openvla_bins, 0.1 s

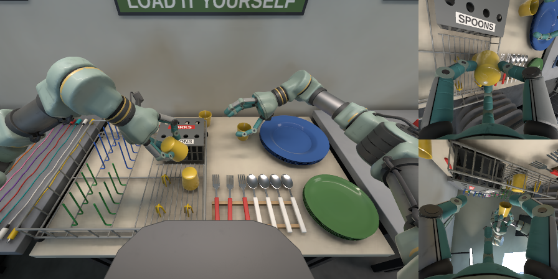R 81 -68 607, -88 43 19, 5 48 -87, 85, tips 0 -51 147, 44 25 147, -44 25 146. L -111 14 488, 43 44 79, 65 -76 6, 43, tips 0 28 147, 26 -16 146, -25 -15 146. Base. Head 0 46. Camera 1319, 0 -69 -72

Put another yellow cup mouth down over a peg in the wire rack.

134 126 136 131 145 112 154 128 128 128 128 128 128 128 128 128 122 137 133 119 115 141 51 128 128 128 128 128 128 128 128 128 128 128 128 128 128
